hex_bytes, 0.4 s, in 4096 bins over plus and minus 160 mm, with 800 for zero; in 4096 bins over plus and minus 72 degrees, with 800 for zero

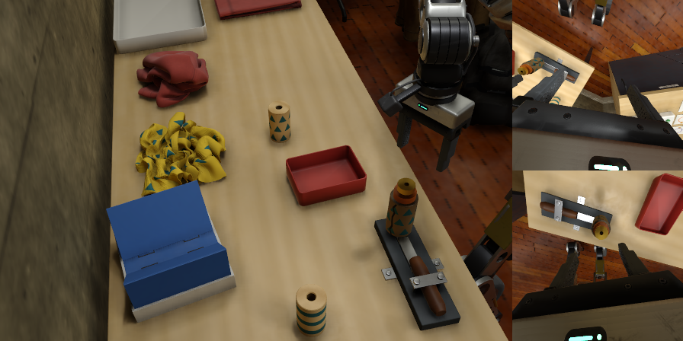R 232 613 638, 0 100 0, -64 0 77, 70. L 450 493 457, 0 100 0, 47 0 -88, 110. Base. Camera 846, -5 71 71, 100 7 0

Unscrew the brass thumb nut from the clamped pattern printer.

8418418657FE801D3F5D1800800800800800800000800800800
